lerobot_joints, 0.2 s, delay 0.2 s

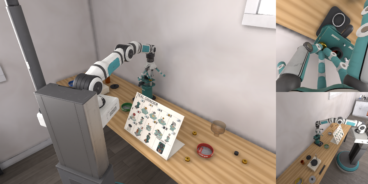R joints 5 74 35 0 71 -43, 803 -65 239, 0 0 -100, 78 62 0, 6, tips 0 -11 147, 113 -36 129, 7 8 147, -7 8 146, -113 -37 129. Torso joints 863. Base. Camera -613 -573 983, 79 35 -51, 39 -92 -4
{"j1.pos": 5.1, "j2.pos": 74.2, "j3.pos": 35.1, "j4.pos": 0.0, "j5.pos": 70.8, "j6.pos": -43.4, "grip.pos": 4, "thumb_x.pos": 0.0, "thumb_y.pos": -11.4, "thumb_z.pos": 146.6, "index_x.pos": 112.7, "index_y.pos": -36.5, "index_z.pos": 129.0, "middle_x.pos": 7.5, "middle_y.pos": 8.4, "middle_z.pos": 146.6, "ring_x.pos": -7.1, "ring_y.pos": 8.1, "ring_z.pos": 146.4, "little_x.pos": -113.1, "little_y.pos": -36.5, "little_z.pos": 129.0, "t1.pos": 863.1, "forward.pos": 0.0, "left.pos": 0.0, "turn_left.pos": 0.0}

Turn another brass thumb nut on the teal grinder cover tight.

{"j1.pos": 5.1, "j2.pos": 75.9, "j3.pos": 33.7, "j4.pos": 0.2, "j5.pos": 70.7, "j6.pos": -4.2, "grip.pos": 4, "thumb_x.pos": 0.0, "thumb_y.pos": -11.4, "thumb_z.pos": 146.6, "index_x.pos": 113.0, "index_y.pos": -36.5, "index_z.pos": 128.7, "middle_x.pos": 6.7, "middle_y.pos": 9.7, "middle_z.pos": 146.3, "ring_x.pos": -6.1, "ring_y.pos": 9.1, "ring_z.pos": 146.4, "little_x.pos": -113.2, "little_y.pos": -36.4, "little_z.pos": 129.4, "t1.pos": 862.4, "forward.pos": 0.0, "left.pos": 0.2, "turn_left.pos": 0.0}
